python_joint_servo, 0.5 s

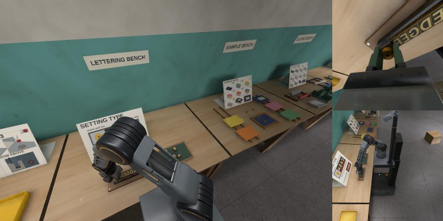R joints -46 39 112 1 29 77, 350 304 74, -1 0 -100, -52 -86 0, 28. Torso joints 576. Base. Camera 16 131 792, 68 -31 -66, -42 -91 0
arm.servo_j([-0.807, 0.688, 1.950, 0.012, 0.508, 1.340])
arm.gripper.move(0.028)
torso.move(0.576)
base.move(0.000, 0.000, 0.000)

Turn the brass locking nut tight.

arm.servo_j([-0.807, 0.690, 1.948, 0.007, 0.510, 2.411])
arm.gripper.move(0.015)
